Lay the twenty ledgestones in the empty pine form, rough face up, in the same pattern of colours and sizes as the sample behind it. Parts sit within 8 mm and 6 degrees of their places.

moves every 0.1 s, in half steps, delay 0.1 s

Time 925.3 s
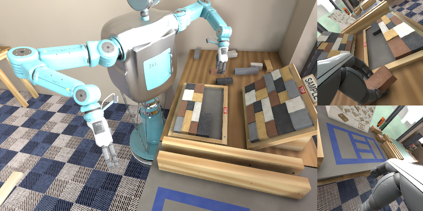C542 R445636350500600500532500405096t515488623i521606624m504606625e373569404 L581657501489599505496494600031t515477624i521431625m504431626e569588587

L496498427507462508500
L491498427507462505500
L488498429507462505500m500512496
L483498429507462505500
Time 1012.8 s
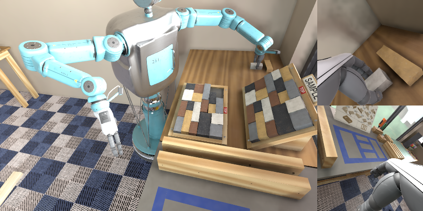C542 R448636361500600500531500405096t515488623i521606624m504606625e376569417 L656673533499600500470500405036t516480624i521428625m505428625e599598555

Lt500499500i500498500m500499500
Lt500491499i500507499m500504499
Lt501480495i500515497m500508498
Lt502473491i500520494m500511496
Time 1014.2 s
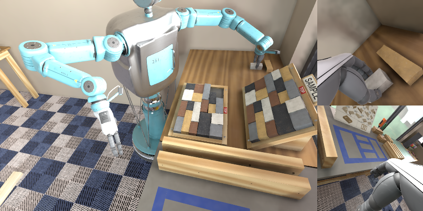C542 R448636361500600500531500405096t515488623i521606624m504606625e376569417 L656673533499600500470500405031t516477624i521431625m504431625e599598555

L497450499
L485426490500508500500e499464523
L471418477500516504500
L453440465501526506500
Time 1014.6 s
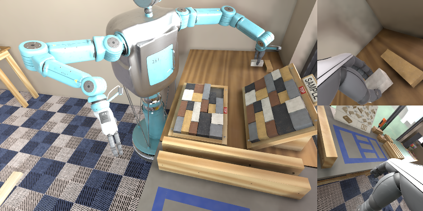C542 R448636361500600500531500405096t515488623i521606624m504606625e376569417 L654664532499600500468500405031t516477624i521431625m504431625e599594558

L441472455500532509500
L436492451501534511500
L436496451501536511500
L434500452500536512500
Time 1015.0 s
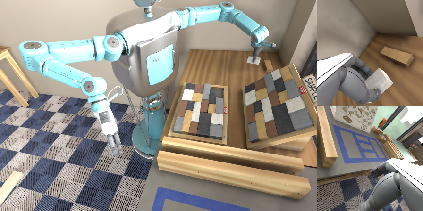C542 R448636361500600500531500405096t515488623i521606624m504606625e376569416 L643656523494600502449499414031t516477624i521431625m504431625e598591563

L434500452500536512500
L434500452500534512500
L436498451497534511500
L436498451495536512500e504492491
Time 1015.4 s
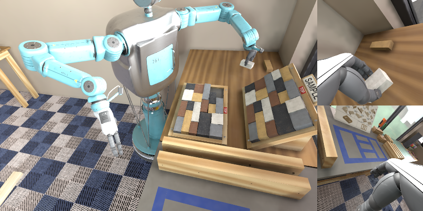C542 R448636361500600500531500405096t515488623i521606624m504606625e376568416 L629656513488599505428494430031t516477624i521431625m504431625e598591562

L434500452495536512500
L434500452497534511500
L434500452497534511500
L436498451495534512500
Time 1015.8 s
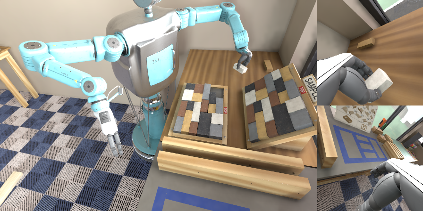C542 R448636361500600500531500405096t515488623i521606624m504606625e376569417 L615656503481598506414487451031t516477624i521431625m504431625e599591560

L436498451493534513500
L436500451493534513500
L434500452493534513500
L434500452493534513500
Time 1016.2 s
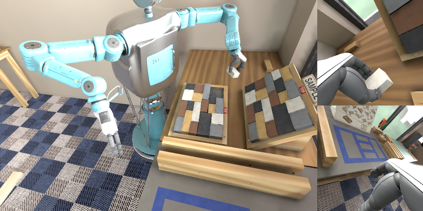C542 R448636361500600500531500405096t515488623i521606624m504606625e376569417 L601656493475597508406478475031t516477624i521431625m504431625e600592555

L436498451492534514500e505498468
L436500451492534514500e504498463
L434500452491534512500e505504468
L438502455491532512500e503506464
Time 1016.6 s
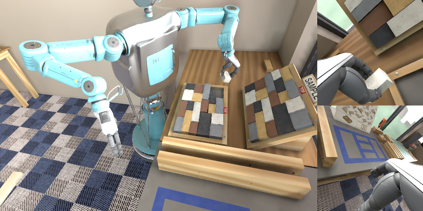C542 R448636361500600500531500405096t515488623i521606624m504606625e376568416 L587656483468594510405468500031t516477624i521431625m504431626e601592547

L443500456491530512500
L453500465491524509500t504471491m500511496
L466500476493516508500
L483498486496508505500
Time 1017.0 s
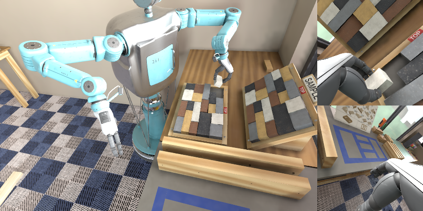C542 R448636361500600500531500405096t515488623i521606624m504606625e376569417 L576656475464592512410462520031t516477624i521431625m504431625e602594540

L495498496
hold
hold
hold
L502512499501502502500
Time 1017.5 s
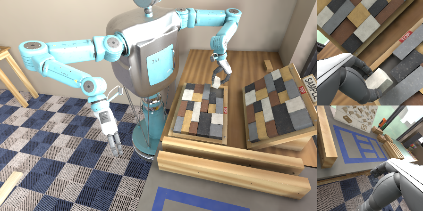C542 R448636361500600500531500405096t515488623i521606624m504606625e376569417 L572656473462592511412460526030t517477624i521431625m504431625e602594539

L502526499499504503500
L502534499499504503500
L502532499
L498526497
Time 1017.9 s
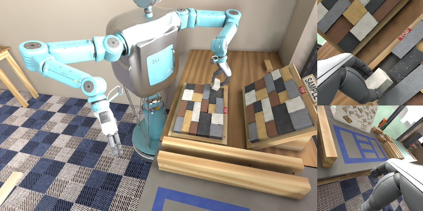C542 R448636361500600500531500405096t515488623i521606624m504606625e376569417 L572660472461591512413459528030t517477624i521431625m504431625e601596540

L494522494
L495520496t502471490
L497518499
L498514501
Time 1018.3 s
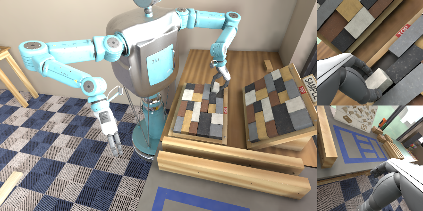C542 R448636361500600500531500405096t515488623i521606624m504606625e376569417 L572666472461591512413459528030t517477624i521431625m504431625e601599538

L500510500
L500506500
hold
L500500500t501472491
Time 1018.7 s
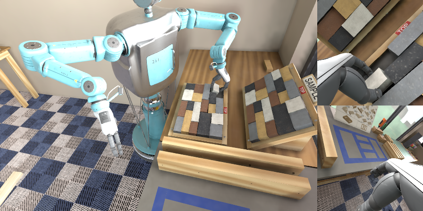C542 R448636361500600500531500405096t515488623i521606624m504606625e376569417 L572669472461591512413459528030t517476624i521431625m504431625e601601538

hold
hold
L500500500t500485497i499510498m500505499
Lt501500500i500500501m500501500
Lt500501500i500499500m500499500
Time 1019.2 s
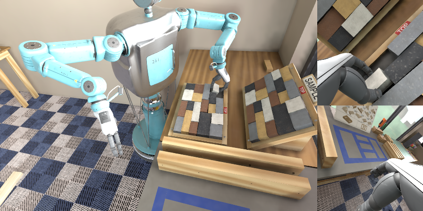C542 R448636361500600500531500405096t515488623i521606624m504606625e376569417 L572669472461591512413459528031t516477624i521431625m504431625e601601538

Lt500501500i500498500m500498500
Lt500501500i500498500m500497500
Lt500502500i500497500m500497500
Lt500506500i500494500m500494500
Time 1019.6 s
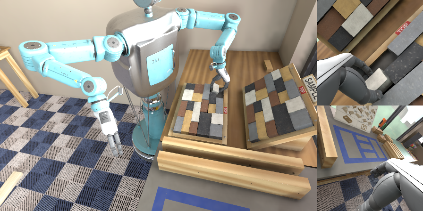C542 R448636361500600500531500405096t515488623i521606624m504606625e376569417 L572669472461591512413459528036t517479625i521429626m504429626e601601538

Lt499506500i500495500
Lt498506500
Lt498502500
L498498501t499499500
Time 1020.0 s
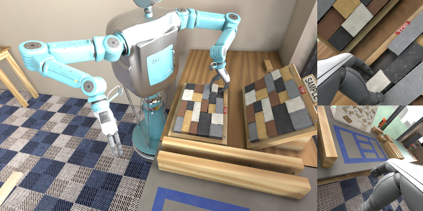C542 R448636361500600500531500405096t515488623i521606624m504606625e376569417 L572669472461591512413459528047t516485625i521423626m504424626e601601538

L498496501t500498500
L494494501t500498500
L488496502
L486498503t500499500
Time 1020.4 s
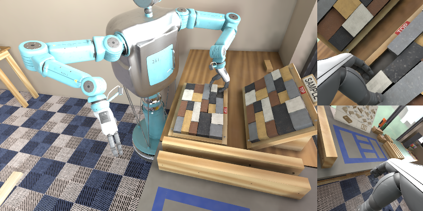C542 R448636361500600500531500405096t515488623i521606624m504606625e376569417 L571668472461591512413459528046t515485625i521423626m504423626e601600538

L489500504
hold
L496500500
hold
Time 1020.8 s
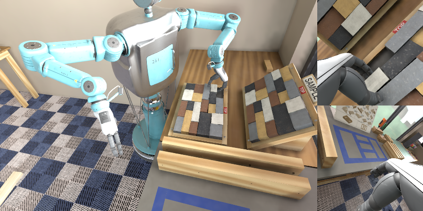C542 R448636361500600500531500405096t515488623i521606624m504606625e376569417 L569668473461591512413459528046t515484625i521423626m504423626e601601538

L500500500
hold
hold
hold
L503474498t500505500i500495500m500495500e502484499
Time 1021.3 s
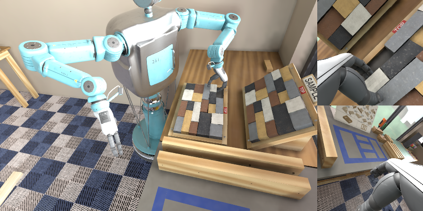C542 R448636361500600500531500405096t515488623i521606624m504606625e376569417 L569668473461591512413459528046t515484625i521423626m504423626e601601538

L513452502t500506500i500494500m500494500e504470507
L540450519500500496500e504464536
L570464539498498492500
L588480551499498489500
